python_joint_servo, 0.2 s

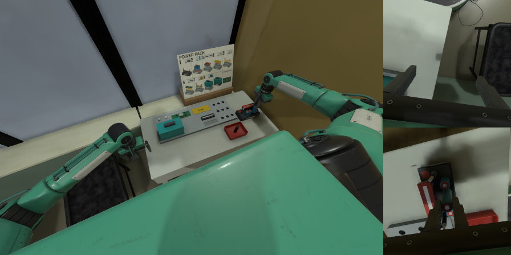R joints 21 74 -34 77 77 -76 -88, 489 -674 862, 0 0 -100, -100 10 0, 20. L joints 43 34 -68 110 52 -96 67, 473 122 845, 0 0 -100, 0 100 0, 110. Torso joints 716. Base. Camera 119 -31 1494, 50 -23 -83, -41 -91 0
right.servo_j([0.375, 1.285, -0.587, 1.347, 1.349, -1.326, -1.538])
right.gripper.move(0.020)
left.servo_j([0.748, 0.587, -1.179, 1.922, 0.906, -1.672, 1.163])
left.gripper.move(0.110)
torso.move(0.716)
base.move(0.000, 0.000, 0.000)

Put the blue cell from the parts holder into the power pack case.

right.servo_j([0.366, 1.262, -0.595, 1.329, 1.325, -1.300, -1.538])
right.gripper.move(0.000)
